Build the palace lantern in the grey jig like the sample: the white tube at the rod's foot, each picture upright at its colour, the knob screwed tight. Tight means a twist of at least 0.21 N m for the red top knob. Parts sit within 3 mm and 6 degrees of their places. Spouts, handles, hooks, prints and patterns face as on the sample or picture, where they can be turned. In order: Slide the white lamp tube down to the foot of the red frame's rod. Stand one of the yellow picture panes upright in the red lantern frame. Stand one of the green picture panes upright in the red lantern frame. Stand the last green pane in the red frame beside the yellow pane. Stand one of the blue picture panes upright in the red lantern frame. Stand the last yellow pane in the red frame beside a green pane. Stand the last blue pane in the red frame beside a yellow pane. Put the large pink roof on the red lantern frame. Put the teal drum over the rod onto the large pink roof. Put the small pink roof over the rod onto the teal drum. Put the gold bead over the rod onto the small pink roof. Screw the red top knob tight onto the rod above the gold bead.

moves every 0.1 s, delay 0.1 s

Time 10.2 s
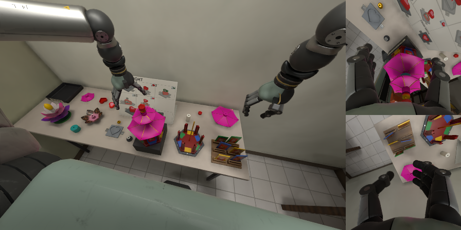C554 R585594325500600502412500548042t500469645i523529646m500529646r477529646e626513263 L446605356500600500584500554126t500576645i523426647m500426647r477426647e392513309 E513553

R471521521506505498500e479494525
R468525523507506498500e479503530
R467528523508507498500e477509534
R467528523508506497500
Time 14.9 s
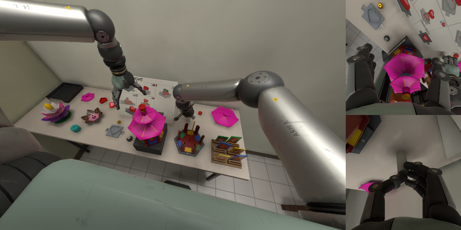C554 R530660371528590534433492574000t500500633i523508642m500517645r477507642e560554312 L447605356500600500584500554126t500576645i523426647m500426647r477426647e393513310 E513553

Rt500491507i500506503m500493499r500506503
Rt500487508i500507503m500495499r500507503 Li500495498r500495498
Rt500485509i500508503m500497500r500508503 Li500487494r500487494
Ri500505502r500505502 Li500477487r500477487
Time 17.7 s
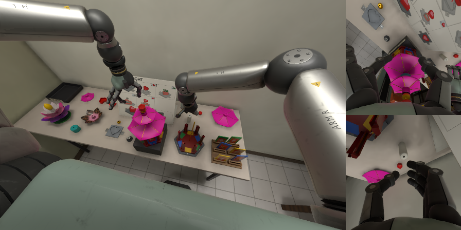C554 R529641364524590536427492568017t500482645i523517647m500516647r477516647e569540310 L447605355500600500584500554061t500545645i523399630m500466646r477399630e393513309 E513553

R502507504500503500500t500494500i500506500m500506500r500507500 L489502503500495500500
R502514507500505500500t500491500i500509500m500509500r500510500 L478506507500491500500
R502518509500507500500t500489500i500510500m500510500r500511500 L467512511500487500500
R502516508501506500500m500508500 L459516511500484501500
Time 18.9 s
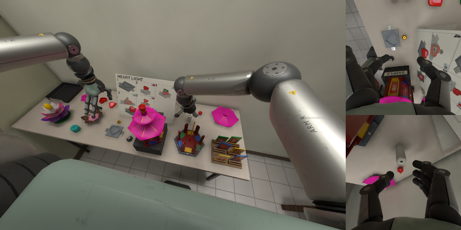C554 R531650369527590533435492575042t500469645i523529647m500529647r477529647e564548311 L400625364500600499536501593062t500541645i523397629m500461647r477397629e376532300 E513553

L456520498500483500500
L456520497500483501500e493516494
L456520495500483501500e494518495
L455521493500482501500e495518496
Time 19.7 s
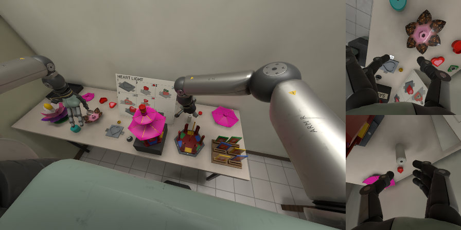C554 R531650369527590533435492575042t500469645i523529647m500529647r477529647e565548311 L360645361501600498483502599062t500541645i523397629m500461647r477397629e370547294 E513553

L458521486500483500500
L461520485500485501500e504514505
L466518485500490501500e503516506
L473514486500495500500
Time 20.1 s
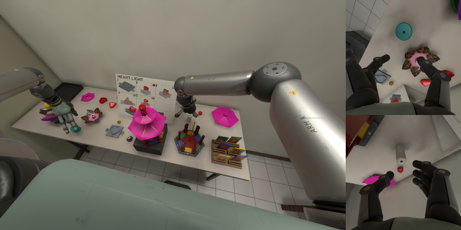C554 R531650369527590533435492575042t500469645i523529647m500529647r477529647e565548311 L342654355501600497460503592062t500541645i523397629m500461647r477397629e370552294 E513553

L484509491
L492505495
L497502497
hold
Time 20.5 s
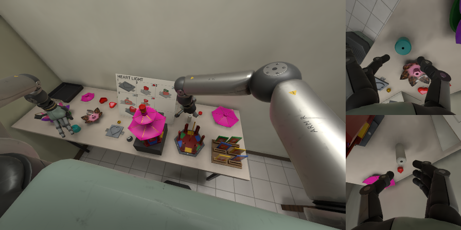C554 R531650369527590533435492575042t500469645i523529647m500529647r477529647e565548311 L335659352502600498458503591062t500541645i523397629m500461647r477397629e370555295 E513553

L501499498
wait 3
L501498498
hold
L502498498
hold
hold
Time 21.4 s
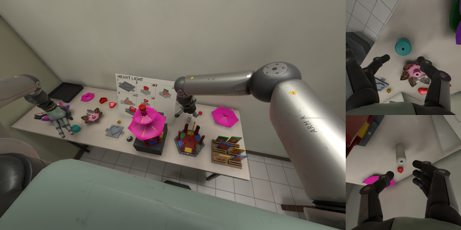C554 R531650369527590533435492575042t500469645i523529647m500529647r477529647e565548311 L335659352501600498458503591062t500541645i523397629m500461647r477397629e370556295 E513553

R501508499
R502517499500500499500
R502519498
R500517498500500500500
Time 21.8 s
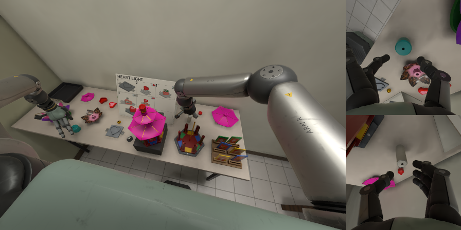C554 R531654369528590533435492575042t500469645i523529647m500529647r477529647e564551311 L335659352501600498458503591062t500541645i523397629m500461647r477397629e370556295 E513553

R500515499
R501514499t500502500i500498500m500498500r500498500
R501508498t500506500i500495500m500495500r500494500
R501503498t500509500i500491500m500491500r500491500
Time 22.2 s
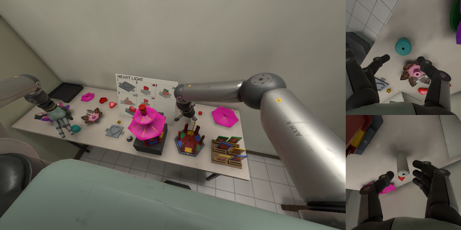C554 R531661369528590533435493575042t500469645i523528647m500529647r477529647e562556311 L335659352501600498458503591062t500541645i523397629m500461647r477397629e370556295 E513553

Rt500511500i500489500m500489500r500489500
Rt500508498i500496499m500496499r500496499
Rt500501500i500499500m500499500r500499500
Ri500498500m500499500r500498500
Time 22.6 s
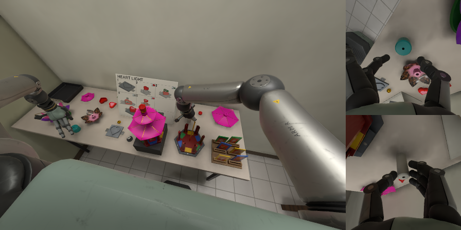C554 R531662369528590533435492575025t500478645i523519647m500520647r477519647e562557311 L335659352501600498458503591062t500541645i523397629m500461647r477397629e370556295 E513553

Rt500507498i500496499m500494499r500496499
Rt500519493i500490497m500489497r500490497
Rt500528487i500486495m500484495r500486495
Rt500523489i500490496r500490496
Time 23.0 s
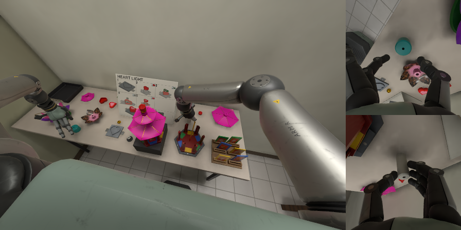C554 R531662369528590533435492575023t500481644i523516646m500521647r477516646e562557311 L335659352501600498458503591062t500541645i523397629m500461647r477397629e370556295 E513553

R501497499t500516493i500495498m500480493r500495498
R501488499t500509497i500499500m500482494r500500501e496492501
R501477498t500504499i500502502m500482495r500503502e501482501
R500463496500496500500t500503500i500504502m500484495r500504502
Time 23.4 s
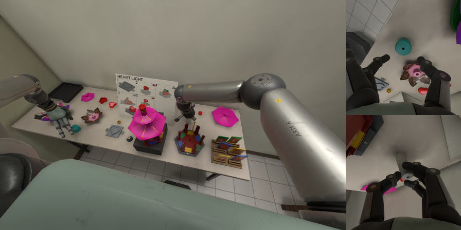C554 R531660369528590533435492575021t500488642i523507642m500526648r477507642e562554311 L335658352501600498458503591062t500541645i523397629m500461647r477397629e370555295 E513553

R500453493500493500500t500503500i500504502m500485496r500504502
R500450487500492500500t500502500i500504502m500487497r500504502 L502498498
R499448483500491500500t500501499i500504501m500489497r500504501e518462493
R498450478499491500500t500500499i500504501m500491497e515462491
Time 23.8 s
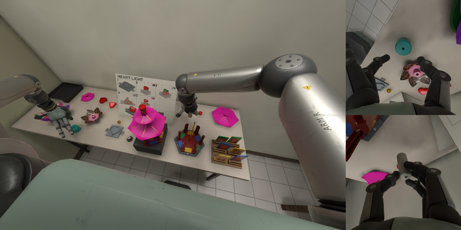C554 R531641366525590536428492569022t500484645i523511645m500523648r477511645e569541310 L335659352501600497458503591062t500541645i523397629m500461647r477397629e370555295 E513553

R498453474499491500500m500492498r500503501e510457488
R497454470500491500500t500501500e509455485
R497455468500491500500t500505498i500500501m500491497r500500501e506452481
R497458466499491500500t500509497i500498500m500490497r500498499e507457479
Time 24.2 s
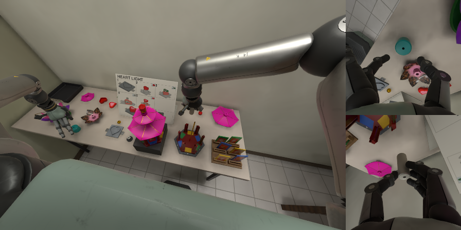C554 R529620356519590539419492558023t500480645i523514645m500521647r477515646e576522304 L335659352501600498458503591062t500541645i523397629m500461647r477397629e370556295 E513553

R497460464499492500500t500510497r500497499e510465479
R497462464499492500500t500509497r500498499e507462475
R497465466499493500500t500508498e505464475
R497475472499495500500t500506498m500491498e503477482
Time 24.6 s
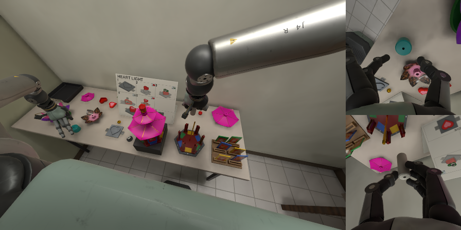C554 R528603341514590541412492547022t500481645i523513646m500521647r477513645e580504294 L335659352501600498458503591062t500541645i523397629m500461647r477397629e370555295 E513553

R498485480t500505499i500501500m500492498r500501500
R499494490
R501498497t500504499m500492498
Rt500503499r500501501
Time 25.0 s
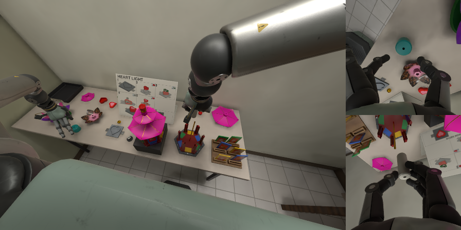C554 R526595332512590541410492543023t500481645i523513646m500521647r477513645e581497289 L335659352501600498458503591062t500541645i523397629m500461647r477397629e370556296 E513553

Ri500501501m500493498r500501501
Ri500501500
Rt500503499r500501500
Ri500501500
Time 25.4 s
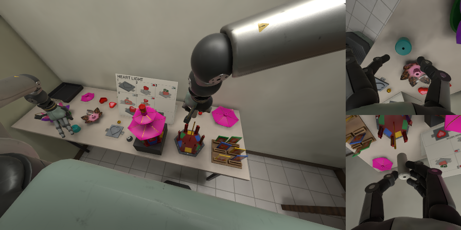C554 R527595332512590541410493543023t500481645i523514646m500521647r477514646e581497288 L335659352501600498458503591062t500541645i523397629m500461647r477397629e370556295 E513553

hold
Rt500504499m500492498
Rt500505499
R501500497i500499500r500499500
R502501495
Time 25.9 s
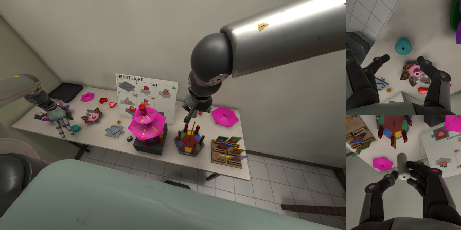C554 R527595332512590541410493543023t500480645i523514646m500521647r477515646e581497288 L335659352501600498458503591062t500541645i523397629m500461647r477397629e370556295 E513553

R502502494t500505498m500493498
R503503495
R503503495t500503499i500501500m500494498r500501500
R503503495
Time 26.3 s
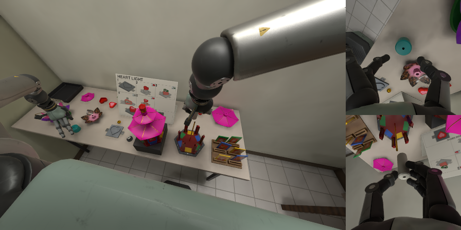C554 R527597331512590541410493543023t500480645i523514646m500521647r477514646e582497288 L335659352501600498458503591062t500541645i523397629m500461647r477397629e370556295 E513553

R502502495499500501500
R502502494t500504499m500493498
R503503494t500505498
R503503495i500499500r500499500
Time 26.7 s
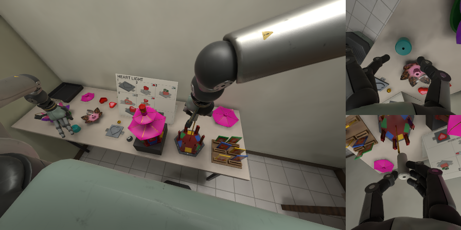C554 R528598329512591540410492544023t500480645i523515646m500521647r477515646e583498288 L335659352501600498458503591062t500541645i523397629m500461647r477397629e370556295 E513553

R502503496
R501504497t500505498m500492498
R501505498t500506498
R501504498
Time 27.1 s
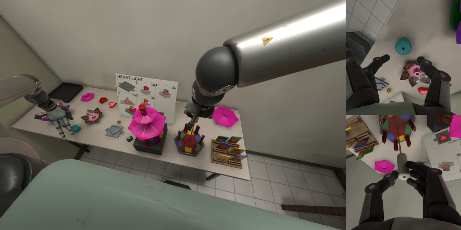C554 R528600328512591540410492544023t500480645i523514646m500521647r477514646e583499289 L335659352501600498458503591062t500541645i523397629m500461647r477397629e370556295 E513553

R501504498
R501504498
R501503499
hold
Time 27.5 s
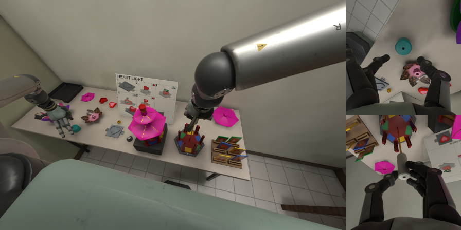C554 R528602328512591540410492544023t500480645i523514646m500521647r477514646e583500290 L335659352501600498458503591062t500541645i523397629m500461647r477397629e370556295 E513553

hold
hold
R501508498
R501519498
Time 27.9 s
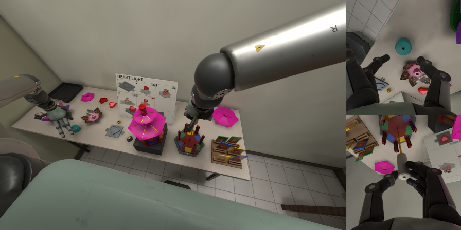C554 R528603328512591540410492544023t500480645i523514646m500521647r477514646e583500291 L335659352501600498458503591062t500541645i523397629m500461647r477397629e370556295 E513553

R501529498e490516514
R501535499e488519516
R501538499500500500500
R502539498
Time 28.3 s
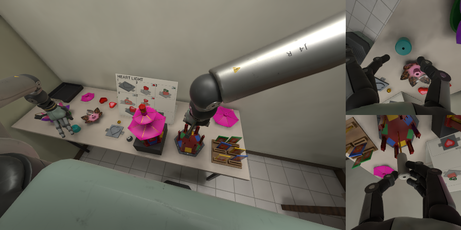C554 R529617328512591540410493544023t500481645i523514646m500521647r477514646e579506296 L335659352501600498458503591062t500541645i523397629m500461647r477397629e370556295 E513553

R502539498
R502539498500500500500
R502539498e489527513
R501538498t500504499m500493498
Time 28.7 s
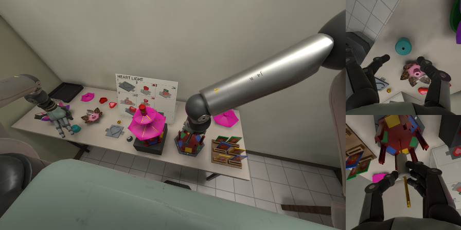C554 R529635328512591539410493543023t500481645i523514646m500521647r477514646e576519303 L335659352501600498458503591062t500541645i523397629m500461647r477397629e370556295 E513553

R501537498
R502536498
R502530499500501500500
R501523498
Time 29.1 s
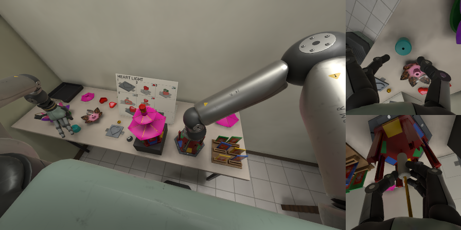C554 R529651328512591539410493544023t500481645i523514646m500522647r477514646e572532308 L335659352501600498458503591062t500541645i523397629m500461647r477397629e370555295 E513553

R501514498t500503499i500501500
R501507499t500502499m500494498e497503501
R501503499t500501500i500501500m500498500e496502501
R501501498t500499500m500501500e500500500
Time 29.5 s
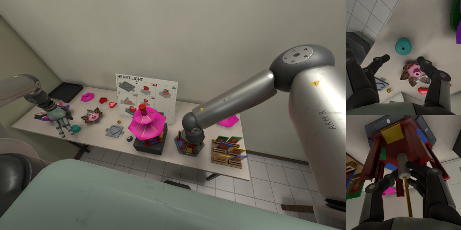C554 R529657328512591539410493544023t500481645i523514646m500522647r477514646e571538309 L335659352501600498458503591062t500541645i523397629m500461647r477397629e370555295 E513553

Rr500501500
Rt500499500i500501500m500501500r500502500
R501499499t500498500i500502500
Rt500496500i500504500m500503500r500504500
Rt500493500i500509500m500506499r500509500
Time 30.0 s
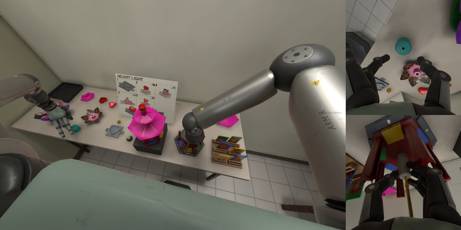C554 R529657328512591539410493544027t500480645i523515646m500524648r477515646e570538309 L335658352501600498458503591062t500541645i523397629m500461647r477397629e370555295 E513553

Rt500492500i500510501m500507499r500510501
Rt500494500m500504499r500509501
Rm500500499
R500498499i500503500m500497500
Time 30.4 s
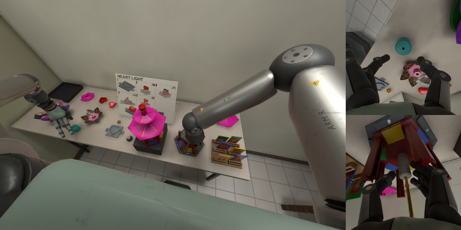C554 R529657328512591539410493544040t500473645i523524647m500530647r477524647e570538309 L335658352501600498458503591062t500541645i523397629m500461647r477397629e370555295 E513553

R500489499
R501478499
R500467496
R499457492e503468492
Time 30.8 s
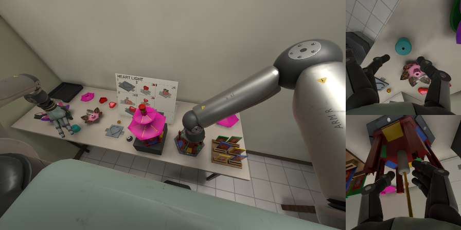C554 R529652328512591539410493544038t500471645i523527647m500527647r477527647e571534308 L335658352501600498458503591062t500541645i523397629m500461647r477397629e370555295 E513553

R497453487e500462489
R495453483
R495453481
R496453484
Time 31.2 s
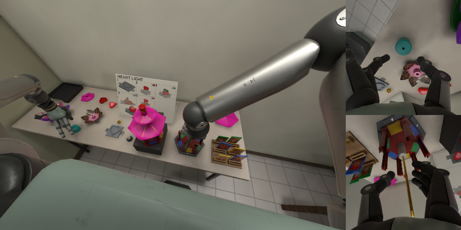C554 R528633323512591540410493544038t500471645i523527647m500527647r477527647e572519304 L335659352501600498458503591062t500541645i523397629m500461647r477397629e370556295 E513553

R498455489e506467482
R500457494499499500500e509469480
R500466498
R500477499500500500500
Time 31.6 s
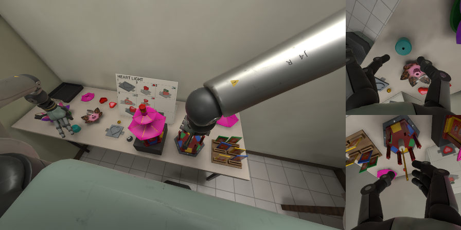C554 R526613318512591539410493544038t500471645i523527647m500527647r477527647e576504296 L335659352501600498458503591062t500541645i523397629m500461647r477397629e370556296 E513553

R500488500
hold
hold
hold
